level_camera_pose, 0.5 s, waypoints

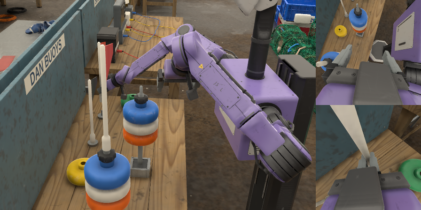R -261 863 1702, -67 61 42, 53 0 85, 13. L 74 481 988, -5 78 63, 100 0 9, 94. Base. Camera 1027, 2 48 87, 100 -3 0
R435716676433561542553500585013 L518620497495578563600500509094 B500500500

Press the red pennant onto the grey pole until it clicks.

R449712656433561542553500585001 L519620497
